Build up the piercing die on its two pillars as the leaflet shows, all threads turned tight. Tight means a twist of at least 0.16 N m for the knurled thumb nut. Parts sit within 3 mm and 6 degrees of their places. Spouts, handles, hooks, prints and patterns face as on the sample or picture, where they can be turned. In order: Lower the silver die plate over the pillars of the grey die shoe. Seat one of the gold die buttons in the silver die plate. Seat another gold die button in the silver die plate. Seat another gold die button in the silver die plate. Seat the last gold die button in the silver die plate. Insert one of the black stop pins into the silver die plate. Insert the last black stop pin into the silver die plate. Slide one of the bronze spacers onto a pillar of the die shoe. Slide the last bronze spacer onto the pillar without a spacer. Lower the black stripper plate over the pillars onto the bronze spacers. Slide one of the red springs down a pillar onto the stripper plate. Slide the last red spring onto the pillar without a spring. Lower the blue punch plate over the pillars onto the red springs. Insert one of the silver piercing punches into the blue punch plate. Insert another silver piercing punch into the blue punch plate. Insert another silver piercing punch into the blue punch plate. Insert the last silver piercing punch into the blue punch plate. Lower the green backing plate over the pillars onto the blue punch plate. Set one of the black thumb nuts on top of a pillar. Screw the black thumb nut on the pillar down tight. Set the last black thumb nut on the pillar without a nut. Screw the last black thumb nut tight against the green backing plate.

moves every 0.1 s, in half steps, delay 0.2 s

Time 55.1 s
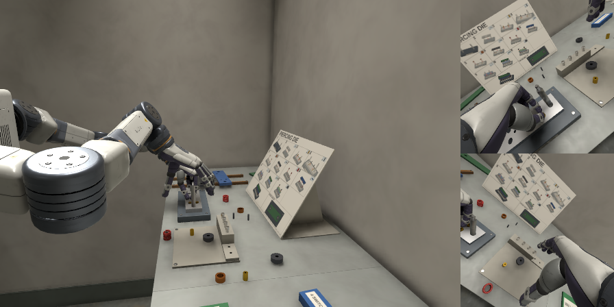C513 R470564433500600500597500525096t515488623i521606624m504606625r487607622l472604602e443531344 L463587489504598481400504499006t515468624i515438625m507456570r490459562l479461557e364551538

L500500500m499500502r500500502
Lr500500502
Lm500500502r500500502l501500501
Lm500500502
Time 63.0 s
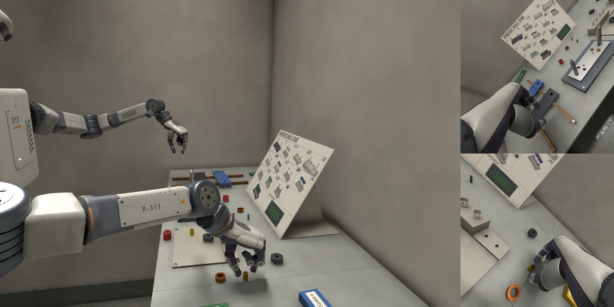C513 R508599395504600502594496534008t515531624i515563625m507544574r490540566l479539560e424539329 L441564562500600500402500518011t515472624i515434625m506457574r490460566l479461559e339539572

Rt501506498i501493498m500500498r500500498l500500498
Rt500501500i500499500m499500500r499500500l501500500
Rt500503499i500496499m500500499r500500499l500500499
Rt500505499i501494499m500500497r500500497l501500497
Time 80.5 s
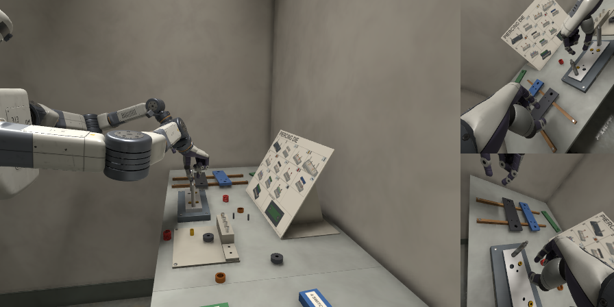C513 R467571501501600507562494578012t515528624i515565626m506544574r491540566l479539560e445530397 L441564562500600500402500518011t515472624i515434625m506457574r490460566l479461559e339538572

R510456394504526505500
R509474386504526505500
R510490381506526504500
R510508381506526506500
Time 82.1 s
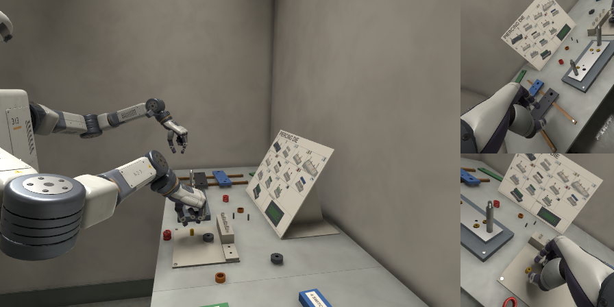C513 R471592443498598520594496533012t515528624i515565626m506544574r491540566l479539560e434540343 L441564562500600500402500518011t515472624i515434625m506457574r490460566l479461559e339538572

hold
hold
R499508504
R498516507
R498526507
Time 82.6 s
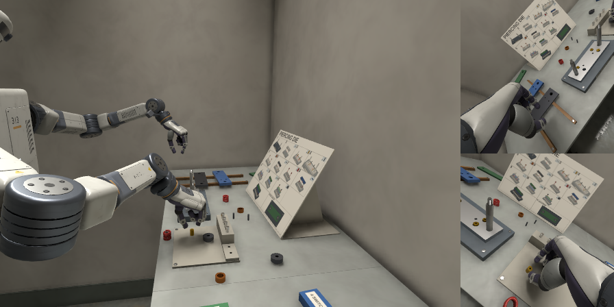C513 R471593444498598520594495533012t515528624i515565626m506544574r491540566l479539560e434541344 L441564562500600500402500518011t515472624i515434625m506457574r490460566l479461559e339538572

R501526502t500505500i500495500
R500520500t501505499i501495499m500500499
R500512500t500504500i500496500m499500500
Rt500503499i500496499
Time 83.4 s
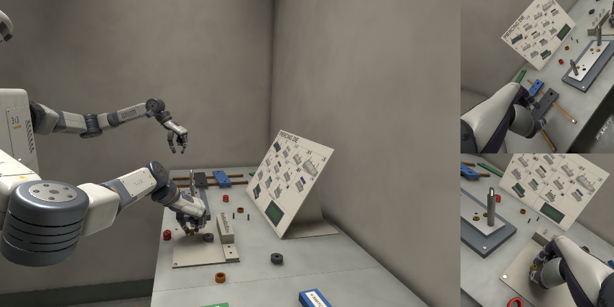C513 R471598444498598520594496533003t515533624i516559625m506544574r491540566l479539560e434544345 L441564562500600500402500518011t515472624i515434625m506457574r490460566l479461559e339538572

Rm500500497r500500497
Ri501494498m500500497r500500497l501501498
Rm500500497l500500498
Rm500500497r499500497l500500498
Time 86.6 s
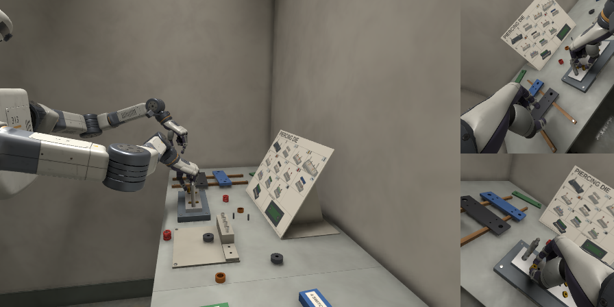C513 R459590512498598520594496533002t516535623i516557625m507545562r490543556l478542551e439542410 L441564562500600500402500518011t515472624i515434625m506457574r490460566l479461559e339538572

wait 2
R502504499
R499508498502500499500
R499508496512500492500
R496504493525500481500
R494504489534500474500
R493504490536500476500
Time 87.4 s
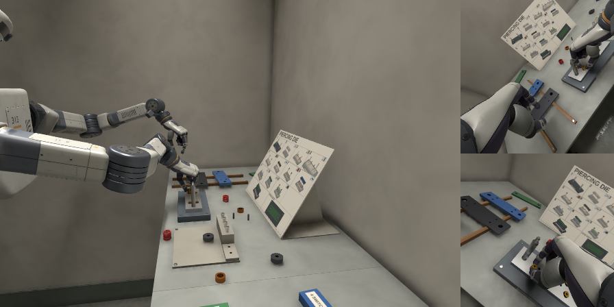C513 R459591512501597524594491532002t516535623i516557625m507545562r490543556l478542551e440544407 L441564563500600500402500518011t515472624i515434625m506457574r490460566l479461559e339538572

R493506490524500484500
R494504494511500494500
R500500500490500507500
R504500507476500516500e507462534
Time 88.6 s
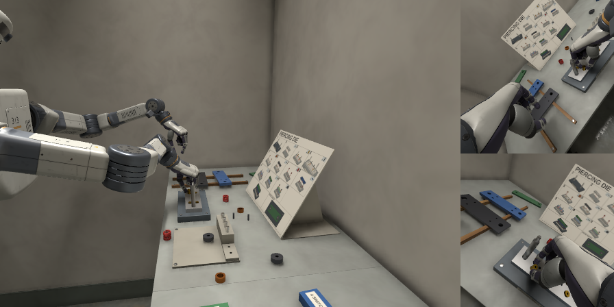C513 R459591512497598519594496533002t514534624i516558624m507544567r490542559l479541554e439542410 L441564562500600500402500518011t515472624i515434625m506457574r490460566l479461559e339538572

Ri500497499
hold
Rr500500501
R501500502
R501496502
R500492500
R500488500
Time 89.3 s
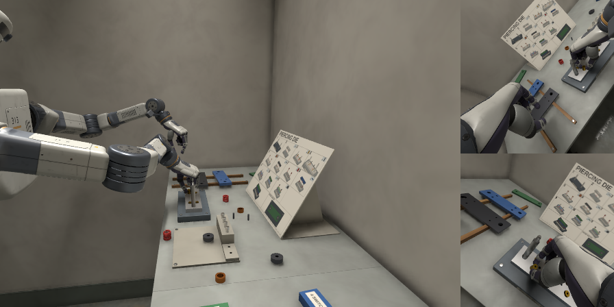C513 R459592512497598519594496533001t514534624i516557625m507544567r490541561l478540555e439542410 L441564562500600500402500518011t515472624i515434625m506457574r490460566l479461559e339538572

hold
hold
hold
hold
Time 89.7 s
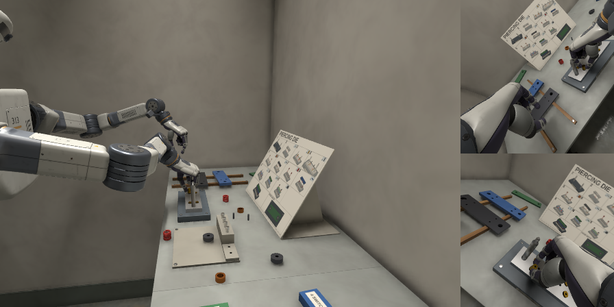C513 R459590512497598519594496532001t515535624i516558625m507544567r490541561l478540555e439541410 L441564562500600500402500518011t515472624i515434625m506457574r490460566l479461559e339538572

R499500503493500498500
R499500504489500497500
R497502505489500499500
R501506502497500499500
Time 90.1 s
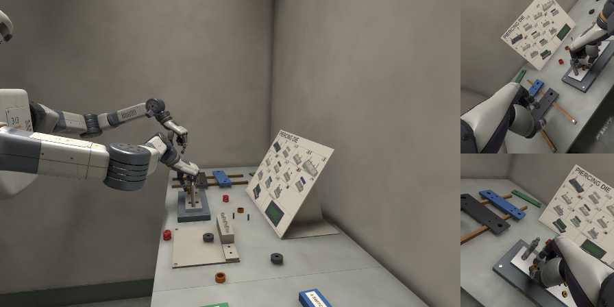C513 R459590512498599516594496533001t515535624i516558625m507544567r490541561l478540555e439540412 L441564562500600500402500518011t515472624i515434625m506457574r490460566l479461559e339538572

R499506496511500490500
R498504492525500481500
R493504490534500476500
R493504490536500476500t502504499e505532450
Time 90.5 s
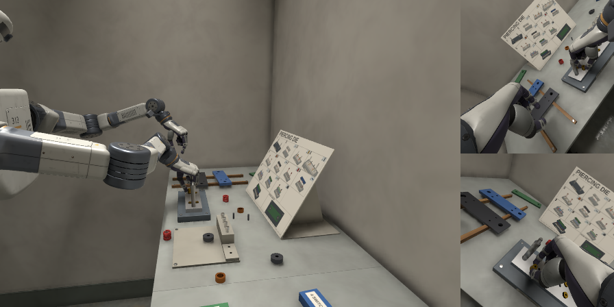C513 R459591512504598520594490532001t515535624i516558625m507544567r490541561l478540555e439542410 L441564563500600500402500518011t515472624i515434625m506457574r490460566l479461559e339538572

R491504490524500484500
R494502494
R500500500490500507500
R506500506474500517500
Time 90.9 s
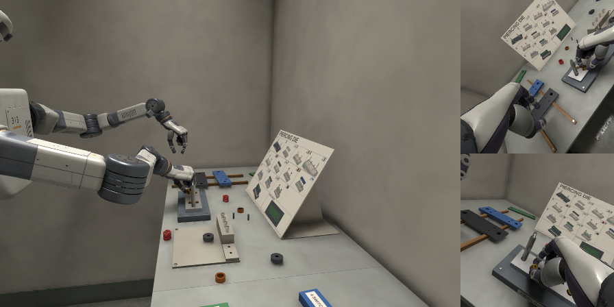C513 R458591511514592536592474529001t516535624i516558625m507544567r490541561l478540555e440547403 L441564562500600500402500518011t515472624i515434625m506457574r490460566l479461559e339538572

R508498512466500524500
R506498513466498524500
R505498509476498518500
R504500505487500511500
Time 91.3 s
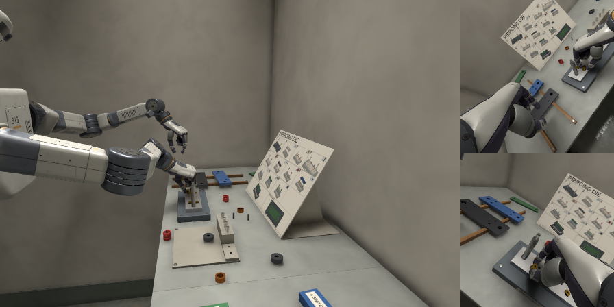C513 R459591512501599517594494533001t516535624i516558625m507544567r490541561l478540555e439542410 L441564563500600500402500518011t515472624i515434625m506457574r490460566l479461559e339538572

R503502501
R501504502
R500504500t499504499r500500499
hold
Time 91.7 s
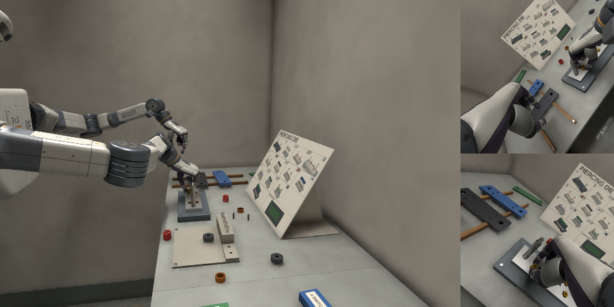C513 R459591512498599513594498533001t516535624i516558625m507544567r490541561l478540555e438540413 L441564562500600500402500518011t515472624i515434625m506457574r490460566l479461559e339538572

Ri501496499
hold
Rt500504499
Rt500502499i500498499
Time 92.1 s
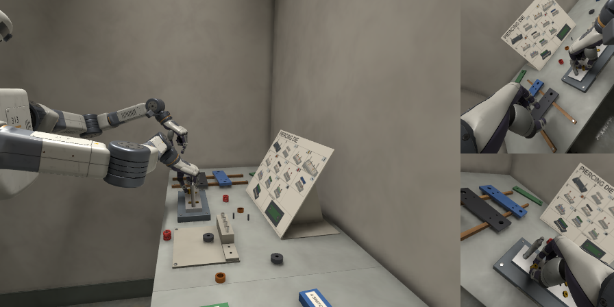C513 R459591512498599513594498533001t515535624i516558625m507544567r490541560l478540555e438540413 L441564562500600500402500518011t515472624i515434625m506457574r490460566l479461559e339538572

Rt499500500i499500500
R500500500t500498500i499502500
R500496500t500497500i500503500
R500488500504500499500i500502500
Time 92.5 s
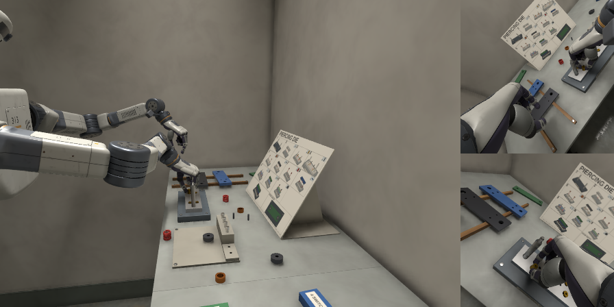C513 R459592512498599513594498533002t515534624i516559625m507544567r490541560l478540555e438540413 L441564562500600500402500518011t515472624i515434625m506457574r490460566l479461559e339538572

R501474497510500499500
R501472497513500500500t500499500i500501500m500500502r500500502l500500502e511490475
R501480497i500502500r500499504
Rm499501503r500499505
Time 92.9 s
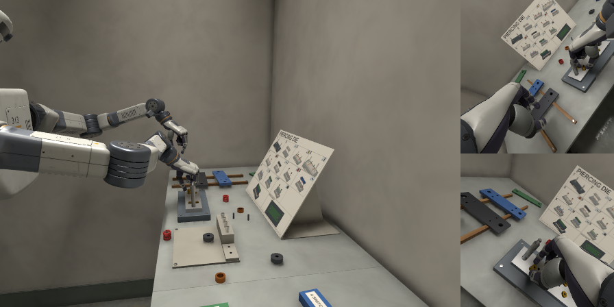C513 R459588512498598519594496533006t515532624i516561625m507544569r490541561l478540556e440540411 L441564562500600500402500518011t515472624i515434625m506457574r490460566l479461559e339538572

Rm499500502r500499503l500500502
Rt500499500m500500502r500500502
Rt500504500i500497500m500499504l501499503
hold
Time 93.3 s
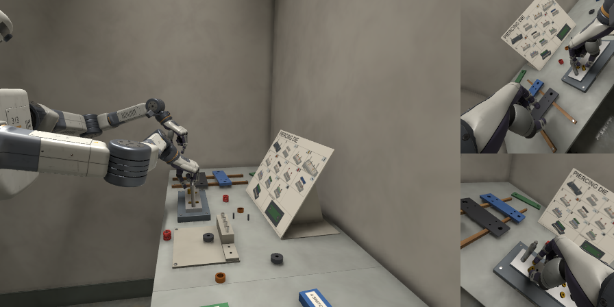C513 R459587512498598519594496533007t515531624i516563625m506544571r490540565l478540558e440539410 L441564563500600500402500518011t515472624i515434625m506457574r490460566l479461559e339538572

R500502500i500497500
Rt500503500i500497500
R500504500t500503500i500497500
R500510500i500496500
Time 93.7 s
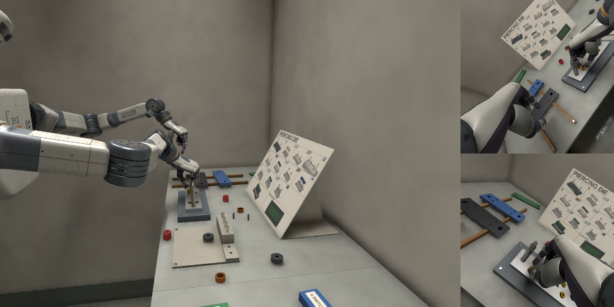C513 R459587512498598519594496533000t515536624i516559625m506544574r490540566l479539560e440539410 L441564562500600500402500518011t515472624i515434625m506457574r490460566l479461559e339538572

R500518500t500503500i500496500
R500524500t499503500i500496500
R500526500i500498500
R500534500t500501500i500499500
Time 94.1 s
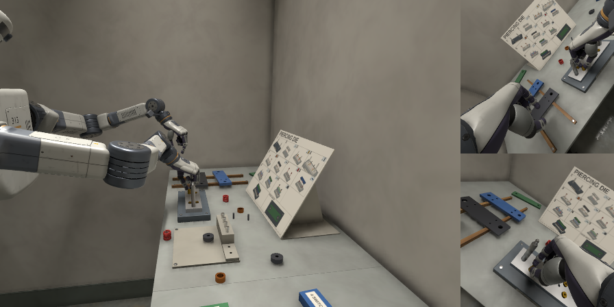C513 R459589512498598520594495533000t515538624i516556626m506544574r491540566l479539560e440540410 L441564562500600500402500518011t515472624i515434625m506457574r490460566l479461559e339538572

R502542499t501505498i501494498m500500499l500500499
R503538501t502510497i502488496m500500497r500500497l500500497
R502538499
R502546499m500500497r500500497l501500497
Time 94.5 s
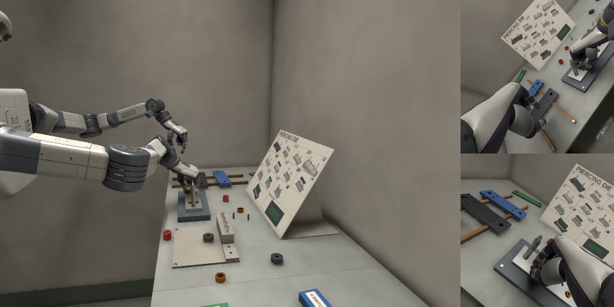C513 R459592512498598520594495533000t514536624i516557626m506544573r491540564l479539558e439542411 L440563562500600500402500518011t515472624i515434625m506457574r490460566l479461559e339538572

R503554501t502510497m500500497r500500497l501501497
R501556508m500500497
R499556515m500500497r499500497l500500498
R493556511m500500497r499500497l500500498
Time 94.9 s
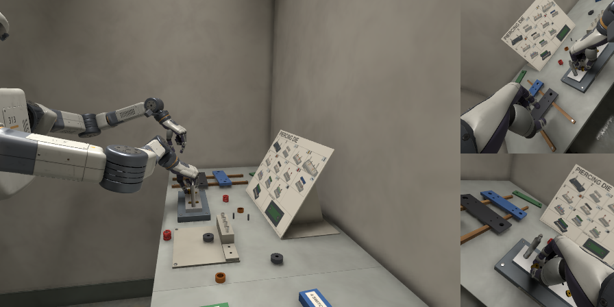C513 R459592512499598520594495533000t513537624i516558626m506544569r491540561l479540555e439543411 L440563562500600500402500518011t515472624i515434625m506457574r490460566l479461559e339538572

R492556501
R491554490499500503500m500500497r500501498l500501498e499518485
R493554483
R498554480m500500497
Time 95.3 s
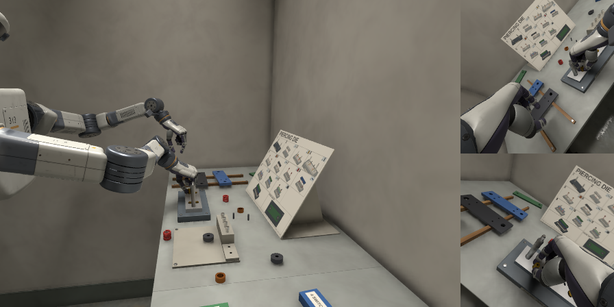C513 R458592513500598521594493533000t511540623i516560627m506544566r490540558l479540552e438543411 L440563562500600500402500518011t515472624i515434625m506457574r490460566l479461559e339538572

R505554477m500501498r500501499l500501499
R512554479
R519554481
R522554489m500500499r500502499
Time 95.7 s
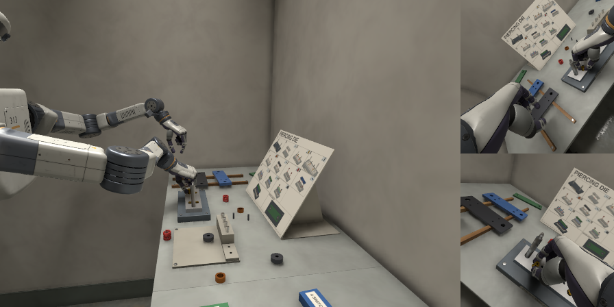C513 R458592512501597523594492534000t516540623i516561627m506545563r490541557l478541551e439543409 L440563562500600500402500518011t515472624i515434625m506457574r490460566l479461559e339538572

R524554496
R523554505
R520554510
R513554515
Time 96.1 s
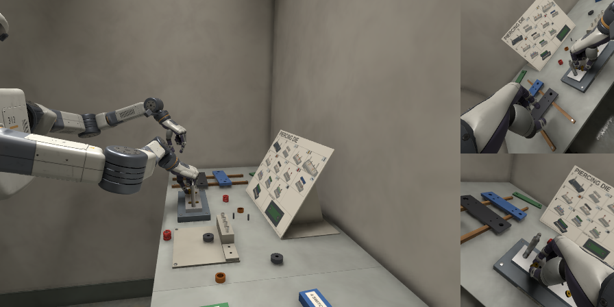C513 R459592511498598522594494534000t517537624i516558626m506545562r490543556l478542551e439543410 L439563562501600500402500518011t515472624i515434625m506457574r490460566l479461559e339538572

R505556515
R498556513
R496552506
R501532496
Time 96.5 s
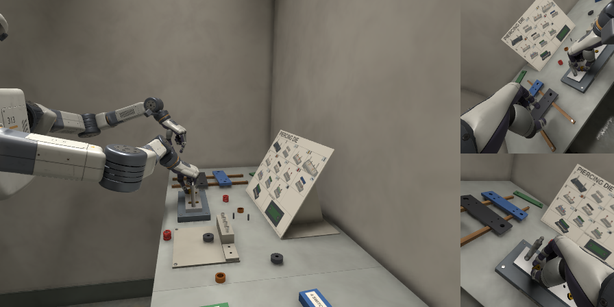C513 R458592514498598520594495533000t510538623i517553625m506545562r490543556l478542551e438543413 L440563562500600500402500518011t515472624i515434625m506457574r490460566l479461559e339538572

R510506486e508494485
R517484486t505499501i499503500m500500502r499499502l500499501e512482484
R515470487t504491502i498512502m500499507r500499504l501499503e511476488
R510464486t503488502i497518503m500500507r500497507l501498507
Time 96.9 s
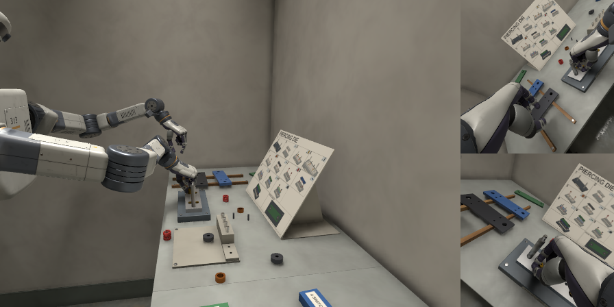C513 R458592513497598519594496533000t512541623i518547622m506545563r490543556l478541551e439542411 L441564563500600500402500518011t515472624i515434625m506457574r490460566l479461559e339538572

R504470486t502489501i497519503m500499508r500498507l500499504
R501484491i499510501r500499505
Ri500503500m500499504l500500502
Rr500500502l501499503
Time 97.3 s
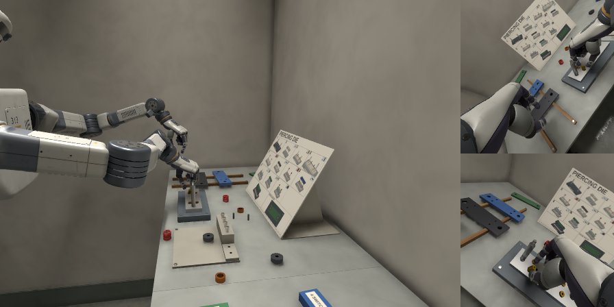C513 R459586511498598519594496533012t515528624i515566625m506543573r490540565l478540556e440539409 L441564562500600500402500518011t515472624i515434625m506457574r490460566l479461559e339538572

hold
hold
R504504499511492509500
R509506495521484519500
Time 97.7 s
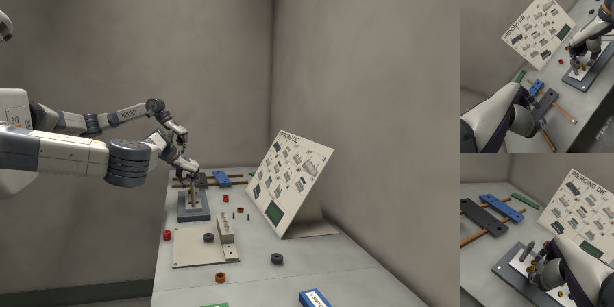C513 R459586511498598520594496533012t515528624i515566625m506543574r490540566l479539559e440539409 L441564562500600500402500518011t515472624i515434625m506457574r490460566l479461559e339538572

R514508491529478524500
R513508489529478524500
R512510492529478524500
R511510494528480522500t500501500
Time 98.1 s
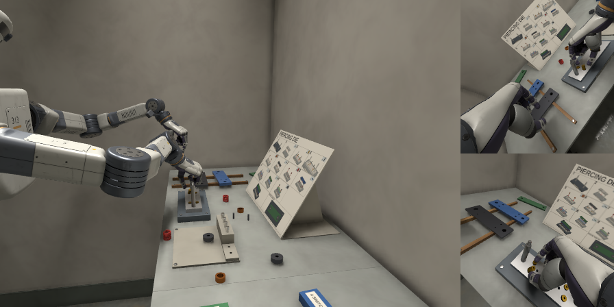C513 R461587510480592535589503545012t515528624i515566625m506543574r490540566l479539559e442543400 L441564562500600500402500518011t515472624i515434625m506457574r490460566l479461559e339538572

R504514499519488515500t500505499i500496499m500500499r500500499l500501499
R499518503t500504500i500496500m500501500r499500500l500501500
R494518506t500504500r499500500
R496512506i500497501m500500501r500500501l500500501
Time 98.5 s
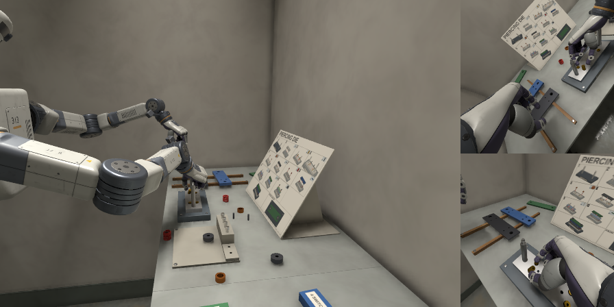C513 R461589510470585542585505552007t515531624i515563625m507543574r490540566l479539559e441548394 L441564562500600500402500518011t515472624i515434625m506457574r490460566l479461559e339538572

R499508503i500498499m499500500r501500500
R500504500t500507498i501493498m500500497r501500497l500500498
Rt500501500i500497500m500500499r500500499l501500500
Rt501504499i501495499m500500499r500500499l501500499
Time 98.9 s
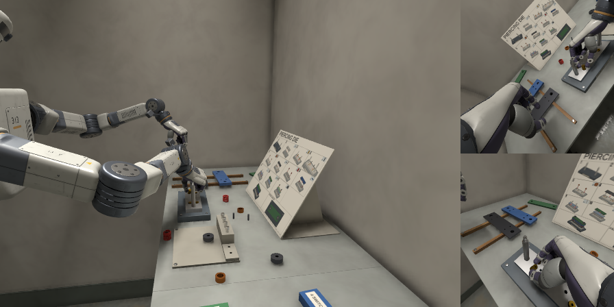C513 R461591511470585542585505552003t515534624i516559624m506544574r490540566l478539559e441549395 L441564562500600500402500518011t515472624i515434625m506457574r490460566l479461559e339538572

Rt500506498i501493498m500500497r500500497l501500497
Rl500500497
Rt500506498i501493498m500500497r500500497
Rm500500497r500500497l500500498
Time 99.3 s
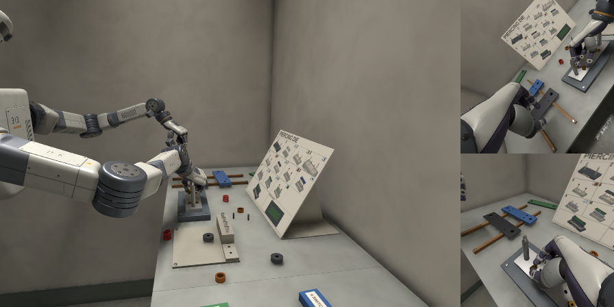C513 R461591511470585542585505552001t515535623i516558625m506544570r490540562l479539556e441549395 L441564562500600500402500518011t515472624i515434625m506457574r490460566l479461559e339538572

Rm500500497l501501498
Rm500500497r500500497l501501498
Rm500500497r500501497l500501498
R498500501495502497500e504488505
R495498504486508490500t501506499m500500497l500501498
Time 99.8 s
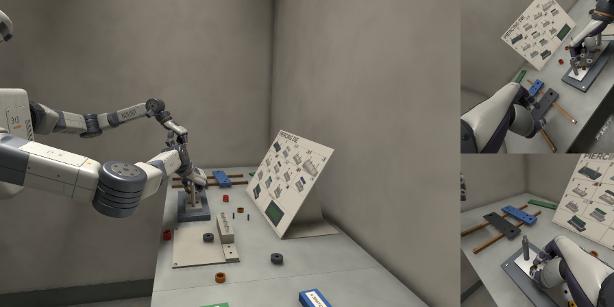C513 R461591511470585542585505552001t515535623i516557625m506544566r491540558l479540553e441549395 L441564562500600500402500518011t515472624i515434625m506457574r490460566l479461559e339538572

R493494504477512482500r499501499
R492494507472516480500t501504499i501495498m500501498l500501499
R492494507472516478500t500502499i500497499m500500501r499502500
R492494509472516478500t500503499i500497499m500500502r500501501l500499501
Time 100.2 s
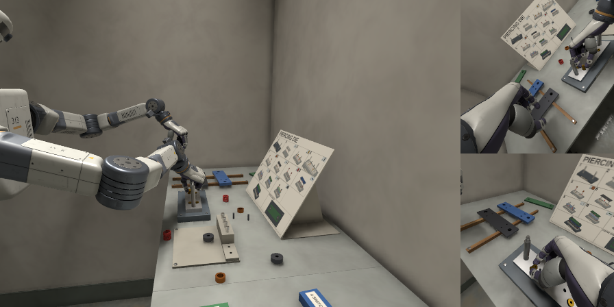C513 R460591511480592533589503546001t515535624i516557625m507545563r490541557l479542551e441545400 L441564562500600500402500518011t515472624i515434625m506457574r490460566l479461559e339538572

R494494506474516479500t501505499i500496499
R494496508474516479500t501504499i501497499m500500502r500500501l500499502
R496498506478512484500t500501500i500499500r500499502
Rt500501500i500498500m500499502l501500502
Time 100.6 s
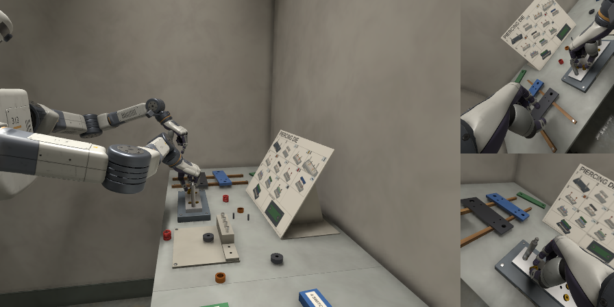C513 R460590512496598518593497536000t516536624i516557625m507544565r490542558l478541552e440541410 L441564562500600500402500518011t515472624i515434625m506457574r490460566l479461559e339538572

R500500500495502497500
R499500498t500502499r500500501
Rt500503499i500497499m500500501
R500498500
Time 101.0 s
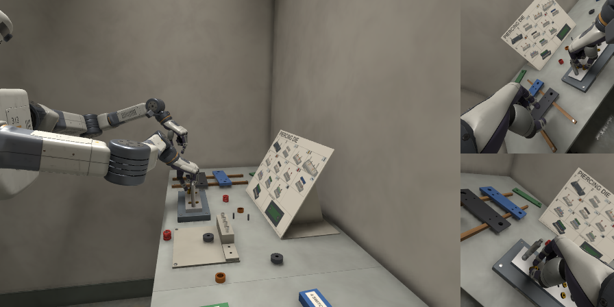C513 R459590512500599512594495533000t516536624i516556625m507543567r490541560l479540554e439539414 L441564562500600500402500518011t515472624i515434625m506457574r490460566l479461559e339538572

R500492500t500502500
R500484500e504486499
R503480495500492500500e509482489
R505482490500484500500
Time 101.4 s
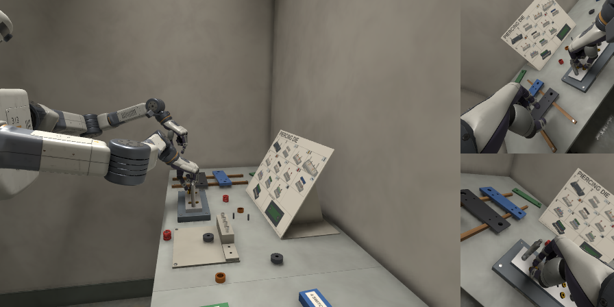C513 R459588512500599512594496533000t516538623i516554624m507544568r490541560l479541554e439538414 L441564562500600500402500518011t515472624i515434625m506457574r490460566l479461559e339538572

R507492483502474499500t499502500i500499500
R509498482503474501500t499502501i500500501m500500507r500499506l500499505
R505502488501482502500
Rt500503501i500498501l500499504
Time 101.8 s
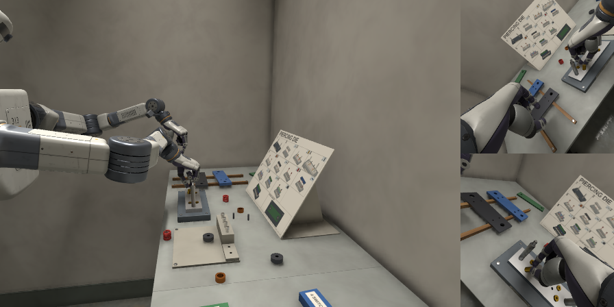C513 R461586509498599513588495547000t515539624i516554625m507543572r490541564l479540557e441537408 L441564562500600500402500518011t515472624i515434625m506457574r490460566l479461559e339538572

Rt500503500
Rt501506498i501495498m500500499r500500499
R499502498497510499500t501511496i502490496m500500497r500500497l501500497
R498504494491526497500t500506498i501495498
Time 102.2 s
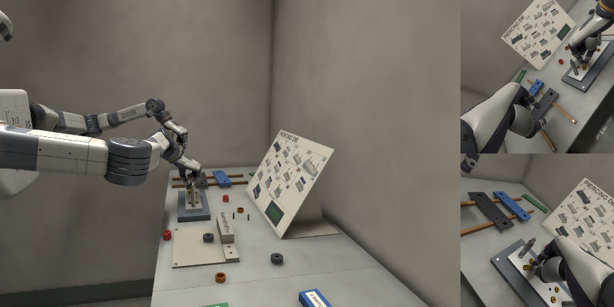C513 R460586509498599513587496549000t515541625i516553626m507544574r490540566l478539560e442537407 L441564563500600500402500518011t515472624i515434625m506457574r490460566l479461559e339538572

R498506494488538495500m500500497r500500497
R496504495486542494500m500500497r500500497l500501498
R499508496488538495500m500500497r500501498
R497510497488530495500t501504499
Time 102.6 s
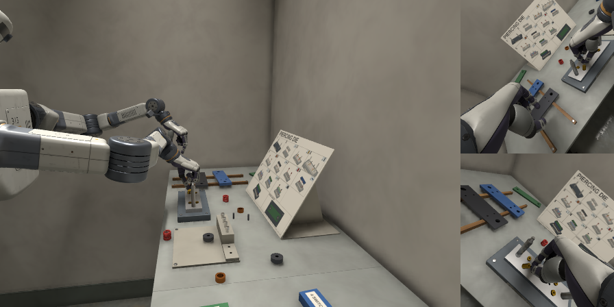C513 R460587508502600506595496530000t515542624i517553625m507544570r490540562l479539556e440537413 L441564562500600500402500518011t515472624i515434625m506457574r490460566l479461559e339538572

R499516498493518498500i501496499r500501499
R499516503
R499514504
R498508507t500504498
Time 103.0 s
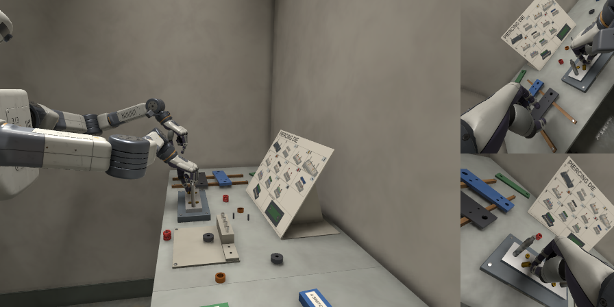C513 R460590507504600501598496517000t515542624i517553626m507544568r490541561l479540555e437537419 L441564562500600500402500518011t515472624i515434625m506457574r490460566l479461559e339538572

R498502507t500505498i500495498
R496500508t501506498i501493498m500500499l500500499
R496500508t501506498i501493498m500501498r500500498l500501498
R498500507t501507498m500501498
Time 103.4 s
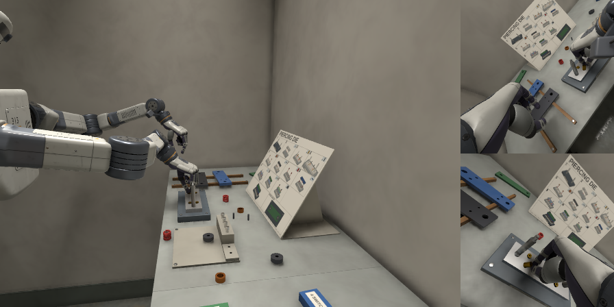C513 R460590508504600501598496517000t514542624i517553626m507544568r490541560l479540555e436538420 L441564562500600500402500518011t515472624i515434625m506457574r490460566l479461559e339538572

Ri501492497m500500498r499501498l500501498
R499500503m500500498
Rt501504499i500495498m500500499
Rm500500501r500500501l501499501
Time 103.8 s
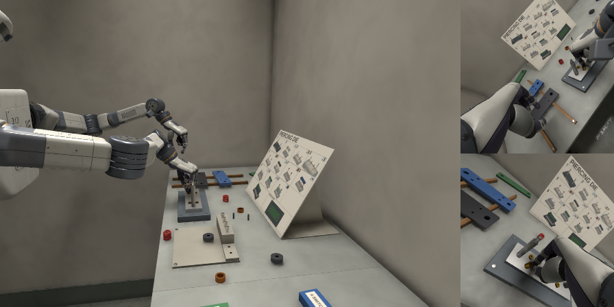C513 R460590509504600501598496517000t514542624i517552626m507544566r490542558l478541553e436538421 L441564562500600500402500518011t515472624i515434625m506457574r490460566l479461559e339538572

Rm500500502r500499502
Ri501495499
Rt501500500i500500499m500499503r500500502l500500502
R499500498t501492500i499506500m500499505r500498503l500499504
Rt501489500i498513500m499500506r501498504
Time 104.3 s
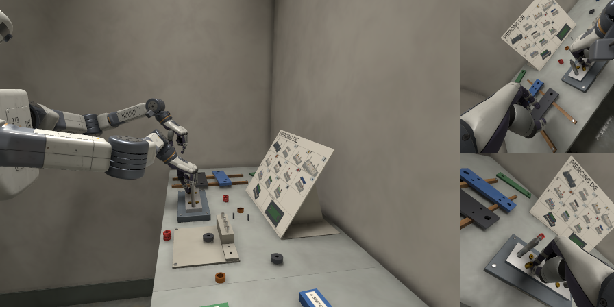C513 R459590509504600501598496517000t514542624i516553626m507544567r490541560l479540554e436538421 L441564562500600500402500518011t515472624i515434625m506457574r490460566l479461559e339538572

Ri498514501m499500505r500498503l500500503
Ri499507498m500500503r500500502l500500502
R501500504t500498500i500501499r500500502
R499500509
